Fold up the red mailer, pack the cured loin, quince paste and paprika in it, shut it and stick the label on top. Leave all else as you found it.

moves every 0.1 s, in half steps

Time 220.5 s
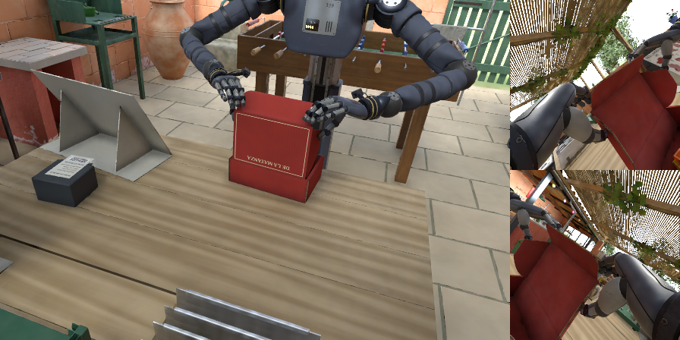C531 R488601502527566430521425437075t514502625i521591625m504593625r488593622l473594607e438583624 L541601479429565473560576526063t514488626i521412626m504408625r487407621l472406608e658579537

R512504501490518483500t502516500i500491500m500495499r500495500l500496501 L493504511508484519500t502483496i500512498m500510499r500504500l500503501
R512504501486516482500t502522499i500488500m500493500 L491504509505484521500t501516499i501496499m500501500l500502501
R510504501486514482500t502522497i500488499m500492500 L491504509504484521500t501525499i501492498
R506504501491510489500t501491500i500504500m500499501 L495504507500490514500t501528499i501490499
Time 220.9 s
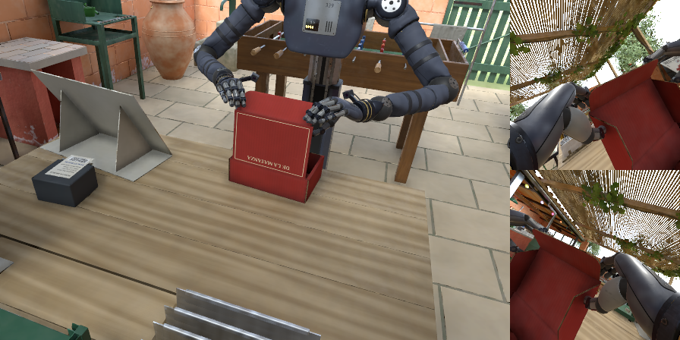C531 R491601503526555420500418443047t514521624i521580626m504586625r488587622l473589609e452600630 L540601481424555466542582538058t514488624i521416625m504414625r487412621l472410609e653595548

Rt501482500i500507500m500501500 L498502502t502517498i500496500
Rt501477500i500509500 Lt502509499i500500501
R500500496t502486499i500503500 Lt502503500
Rt502492499 Lt502498501i500502500
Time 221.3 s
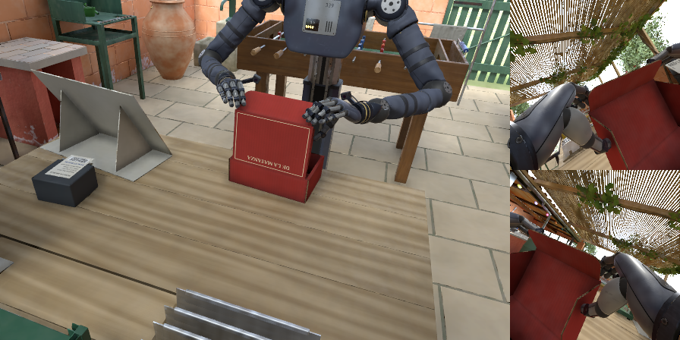C531 R491602502525553419498417444070t514502624i521588626m504587625r488587622l473589609e454602630 L539602481423553464540583538077t515504623i521412626m504413625r487412621l473411609e652598550

Rt502497499 Lt502495501
Rt501500500 Lt501494501
Rt501502500 Lt501493500
R502498500t501504500 Lt502493500
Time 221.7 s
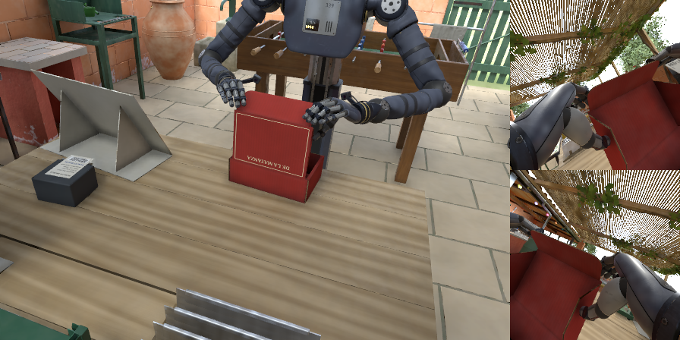C531 R491602502525553419498417445072t515500624i521587626m504587625r488587622l473589609e454602630 L539602481423553464540583538070t515499624i521413625m504413625r487412621l473411609e652598550

R502498500t502505500 Lt502493500
Rt502505500 Lt502494500
Rt502504501
Rt501504501 Lt501496501
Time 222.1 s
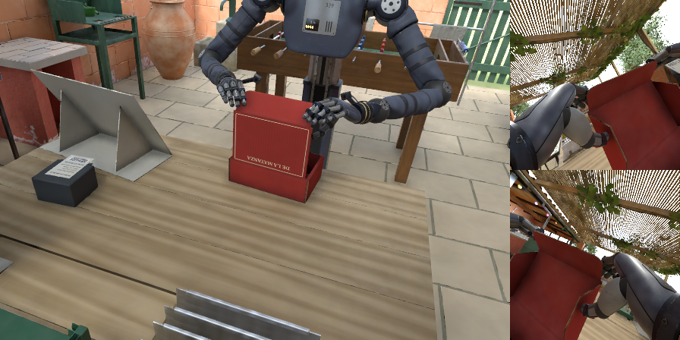C531 R491602502525553419498417445068t515504624i521587626m504587625r488587622l473589609e454602630 L539602481423553464540583538065t515493623i521413625m504413625r487412621l473411609e652598550

Rt500509501i500497500m500498500 Lt501496501
hold
Rm500498500r500494500l500494501 Li499500500
Rt501503500m500498500r500493500l500493501
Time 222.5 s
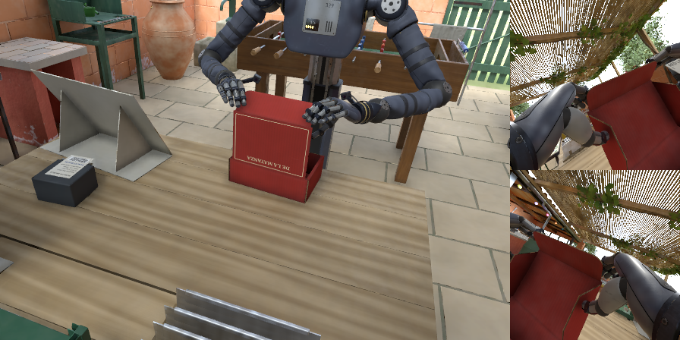C531 R491601502525553419498417445061t514510625i521586626m504585625r488587622l473589609e454602630 L539602481423553464540583538064t515492624i521413625m504413625r487412621l473411609e652598550

hold
R500500498502500498500t501501500 L500500500502500500500t501497500i500502500m500501500r500502500l500499500
R500498496511504495500t501500500r500501500l500501500 L496500498511498495500
R500500500513506496500t501499500m500501500r500504500l500504500 L494500499515496494500t500497500i501501500r500504500l500504500
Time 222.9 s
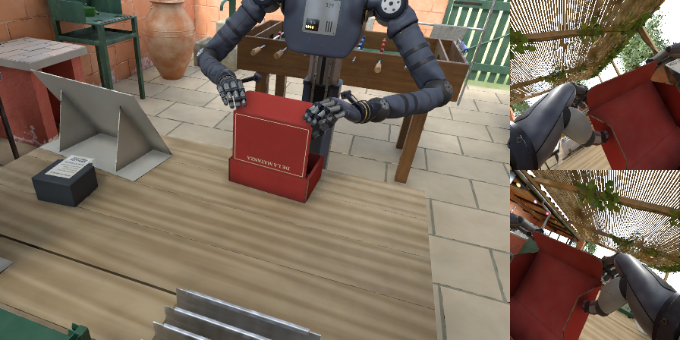C531 R491601502525556421496419442060t514510625i521586626m504584625r488581622l473583610e451599628 L539602481424556466541581541062t515491624i521413625m504414625r487413621l473411609e653596549

R508506515498500500500i500498500 L504506515500500502500t500494500i500503500m500501500r500505500l500506500
R518512532481494506500t501500500i500501500m500499500r500499500l500499500 L514514534483506510500t501490500i500505500m500503500r500505500l500505500
R523518545471490508500t501505500i500498500m500498500r500496500l500495500 L521520545474510515500t501489499i500506500
R520528551469488510500t502511500i500496500m500497500e674598564 L522526547472512517500t501490499i500507500m500503500r500503500l499501499
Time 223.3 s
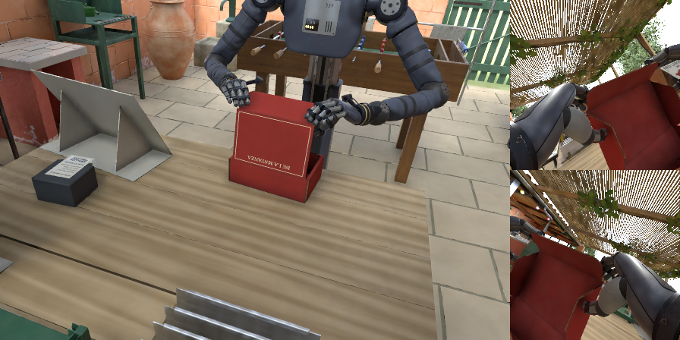C531 R494603508527548416500413451060t514509624i521585626m504583625r488582622l473583610e464609637 L541604486420548464538587533054t515485624i521415625m504416625r487419621l473417610e653602557

R514540550472486513500t502515499i500494500m500496500r500502500l499502499e662570546 L524534547472514515500t501494500i500507500m500503500r500504500l499503500
R512542546476484513500t501508500i500496500r500498500l499499500 L523538543472518511500t501498500m500503500l500503500
R511542544484480514500i500496500m500496500r500495500l500496500 L521540539477520503500t501502500i500504500m500502500r500501500l500501500
R509544539492478515500t501499500l500494500 L520544535483522494500t501506500i500501500m500501500r500498500l500497500
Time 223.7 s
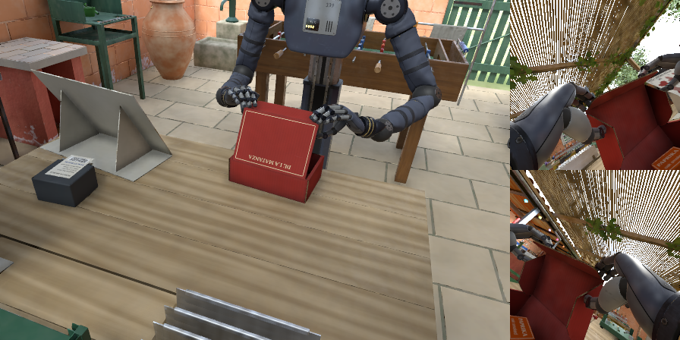C531 R498610518533535413515407468048t514520624i521583626m504582625r488580622l472581609e488619644 L546610496413535466533594510048t514481624i521418625m504418625r487421621l473420609e653606566

R508548535500478518500t501498500i500498500r500499500 L520548531488524486500t501508500i500499500m500499500r500496500l500495500
R506552531506478519500t501497500 L519550527488524482500t501507501r500496500l500495500
R503556527509478521500t501497500i499500500m500498500r500502500l500502500 L518552520490522481500t501506501
R502550520510480519500t501495500i500501500m500500499r500504500l500505500 L514548516492518481500
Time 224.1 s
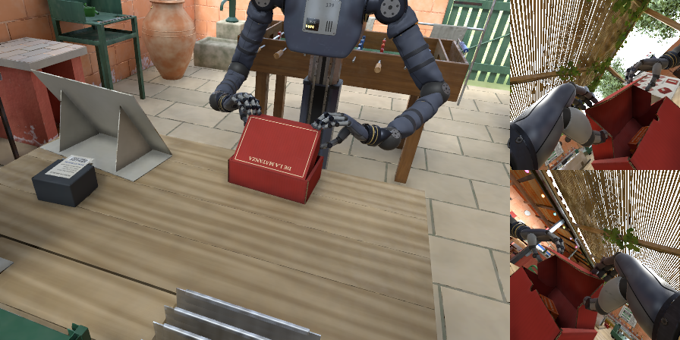C531 R500618525541540418531409471049t515517624i521581626m504582625r488578622l472577609e481616647 L550619503412540476542590496058t514489624i521417625m504416625r487417621l472415609e658601562

R501530512506490513500t500494500m500501500r500505500l501505500 L509528509496510487500m500502500
Rm500501500l500505500 L504508502499504494500t500499500
Rl500504500 L500502500
Lt500498500
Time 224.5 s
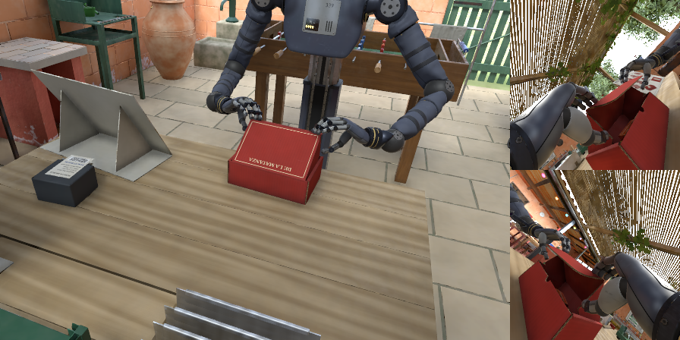C531 R500624528543546422539413470057t515511624i521582626m504583625r488583622l473585609e478615648 L552624505414547481549587490059t515491625i521417625m504416625r487417621l472414609e659599560

Lm500502500
R500502500
R498504500 Lm500503500
R498504498
hold
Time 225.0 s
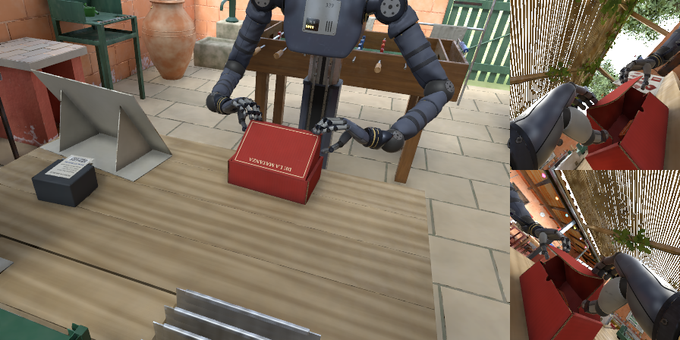C531 R500624528543546422540413470058t515511624i521583626m504584625r488584622l473586609e478615648 L552624505414547481549587491058t515490625i521417625m504417625r487417621l472414609e659599560

hold
R496496498i499501499 L500496496t500501499
R481476494 L508476481t500500499m500501499
R461452487e467486490 L517450464m500501500
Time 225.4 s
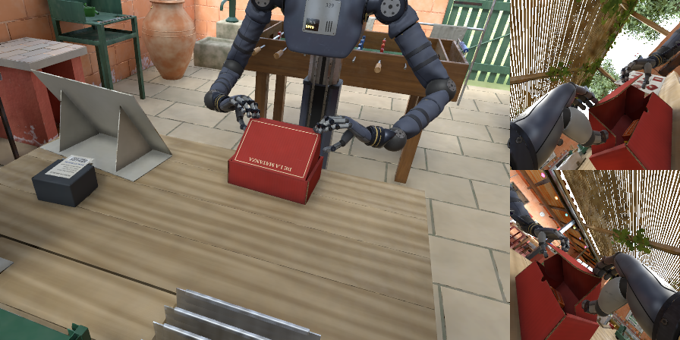C531 R497620527542546422540413470058t515511624i521583625m504584625r488584622l473586609e477615647 L553620502414547481549587491057t515490624i521417625m504418625r487417621l472414609e660598559

R453432486e455480486 L522432456
R455428488e451478488 L521428458m500499500
R470452494e469486492 L513452473
R490484499
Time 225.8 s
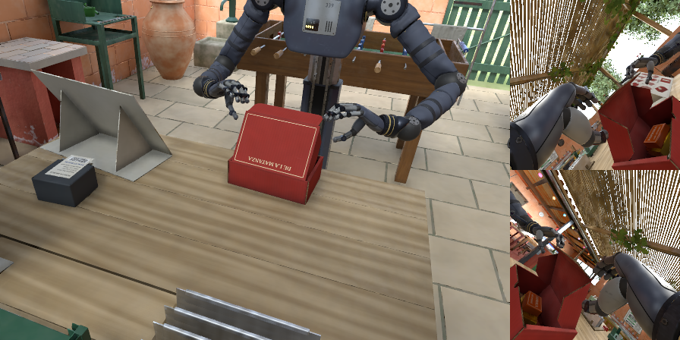C531 R489609525543547423540413470058t515511624i521584625m504583625r488584622l473586609e468611645 L557608494414547481549587491058t515490624i521417625m504417625r487417621l472414609e663591554

hold
hold
hold
R482512466511498505500t500496500i500503501m500504500r500504500l500504500 L502476500504490497500t500497500i500503500m500503500r500503500l500503500
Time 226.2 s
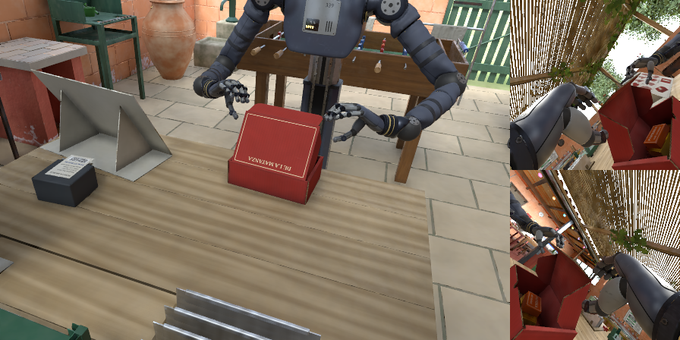C531 R489609525543547422540413470058t515511624i521584625m504583625r488584622l473586609e468611645 L557608494414547481549587491058t515490624i521417625m504417625r487417621l472414609e663591554

R464524433521496511500t500490500i500510501m500510500r500510500l500506499 L502452498509480491500t500494500m500501500
R455528420525496513500l500505499 L502446498512478487500t500497500m500502500r500502500
R457530420525498513500l500505498 L500446498511478489500t500495500i500502500m500501500
R457528422524498515500e471466410 L494448503511478489500t500501500i501500500
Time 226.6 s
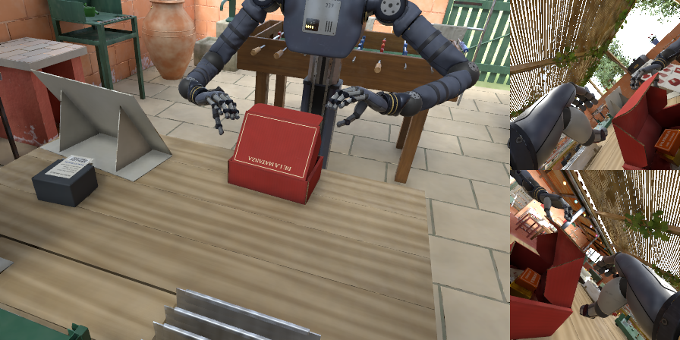C531 R479616507539565435549425455077t515501624i521593626m504593625r487593622l473592608e457604627 L557596494423556471557582508050t515485624i521420625m504419625r487419621l473417609e671583554

R461528425524498515500 L485456508511478489500i500499500
R466530429524498515500 L468468514511480491500i500499500
R475536439526496515500 L449478522511480491500
R491542455528496516500 L436486528509480491500
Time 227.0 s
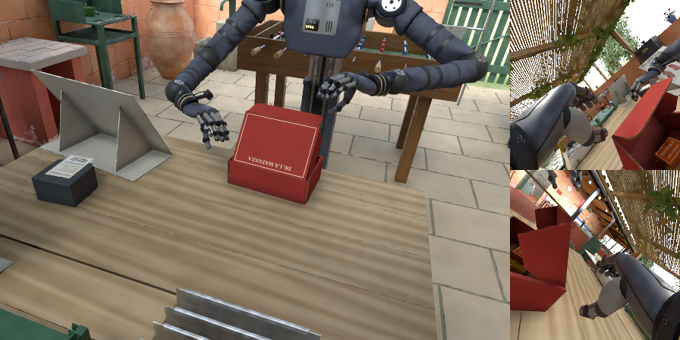C531 R473623494534578448557439445078t515501624i521594626m504593625r487593622l473593608e454596607 L551591497431564466560577523052t515486624i521419625m504419625r487419621l473417609e672574548

R506548470530498516500 L427492533509482491500
R520554486530498518500 L423498535509482491500
R527556493530496518500 L421502535509480489500
R529558497528496516500 L417508534511478489500
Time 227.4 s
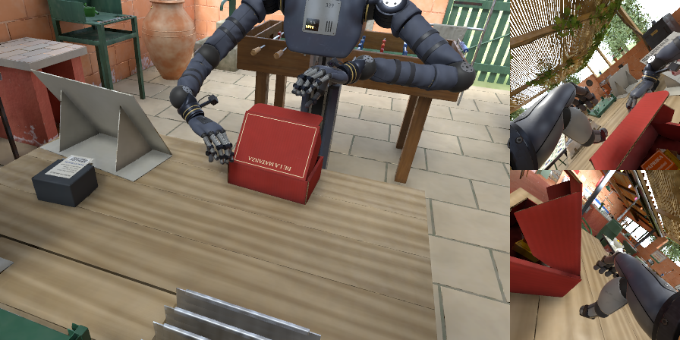C531 R477637490523593471566463434078t515501624i521594626m504593625r487593622l473593608e455590596 L532590505443572461561569539052t515486624i521419625m504419625r487419621l472417609e658579537

R526554501524498515500 L411514533511478489500
R521550511517498510500 L407520533512478487500e364554473
R514540514509498505500 L411522531509478489500e367544486
R509524511506500503500 L446526526505486495500
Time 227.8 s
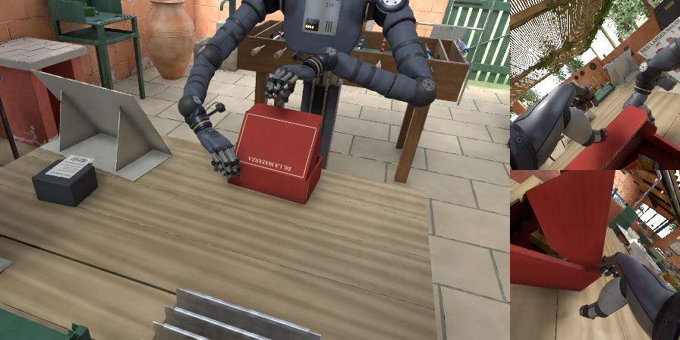C531 R481647493518597483569475431078t515501624i521594626m504593625r487593622l473593608e458590592 L513595512455579459559561553052t515486624i521419625m504419625r487419621l473417609e630591531

L488532517498494502500
L509536509495500505500
L511536507495500505500
L507538507495500505500t499501501
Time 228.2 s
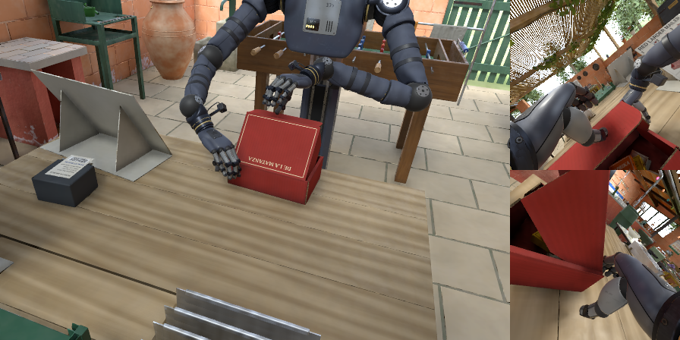C531 R481647493517597483568476431078t515501624i521594626m504593625r487593622l473593608e458590592 L514602514453577456556564553051t516485624i521419625m504419625r487419621l473417609e629597536

L501538506493500507500t499502501
L501538504491500509500t499502501
L504540502491500511500e516522530
L506542501491500511500
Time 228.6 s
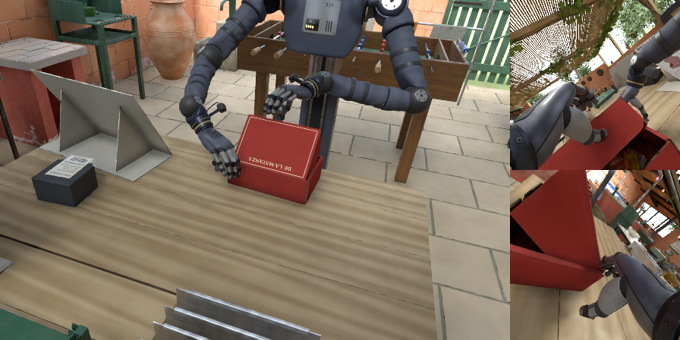C531 R481647493517597483568476431078t515501624i521594626m504593625r487593622l473593608e458590592 L515610516448570451551571548053t515487625i521419625m504419625r487419621l472417609e633602543

L504540499489500511500
L500536496491500509500
Ri501499499 L499532496498500504500
L497522494504500497500t500500499
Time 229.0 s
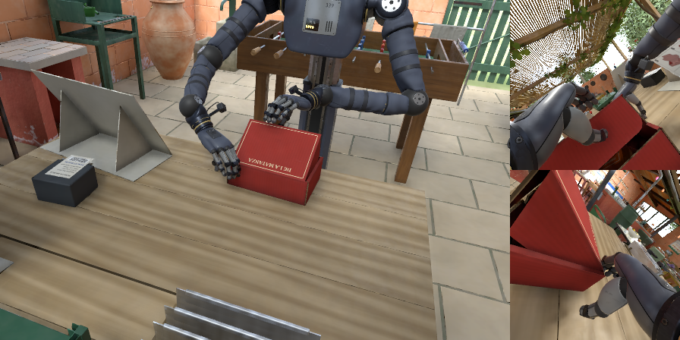C531 R481647493517597483568476431077t515501624i520593625m504593625r487593622l473593608e458590592 L515617516445567449548575546053t515488625i521419625m504419625r487419621l473417609e635606549

L495512491509500489500
Ri502500500 L493508489512500485500
L493508489512500485500t499499500
L495516491512500487500
